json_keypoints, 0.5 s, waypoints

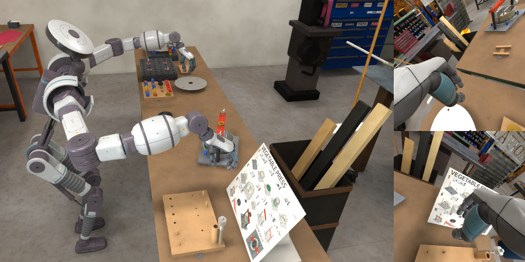R 686 -735 223, 1 2 -100, 91 -40 0, 45, tips 21 25 154, 30 90 155, 5 91 155. L 883 415 193, 0 0 -100, -71 71 0, 16, tips 21 -40 153, 30 -76 155, 6 -76 155. Base. Camera 208 -1744 1107, 28 79 -54, 95 -32 3
{"right": {"points": [684.7, -737.0, 343.3, 656.4, -721.7, 223.2, 715.8, -748.0, 223.5], "thumb": [20.7, 25.4, 153.6], "index": [29.8, 90.4, 154.5], "middle": [5.4, 91.1, 154.7]}, "left": {"points": [882.3, 414.6, 313.1, 870.0, 427.8, 193.2, 895.3, 402.4, 193.1], "thumb": [21.2, -39.7, 153.3], "index": [29.8, -76.1, 154.9], "middle": [5.8, -75.9, 154.6]}, "base": [0.0, 0.0, 0.000]}

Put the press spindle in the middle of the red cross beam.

{"right": {"points": [617.0, -911.4, 329.7, 585.4, -902.6, 209.8, 648.4, -919.1, 209.6], "thumb": [20.9, 25.3, 153.6], "middle": [5.4, 91.2, 154.7]}, "left": {"points": [882.4, 414.4, 313.2, 870.1, 427.7, 193.2, 895.4, 402.3, 193.1], "thumb": [21.2, -39.8, 153.3], "index": [29.7, -76.0, 154.9], "middle": [5.8, -76.5, 153.7]}, "base": [0.0, -0.1, 0.000]}
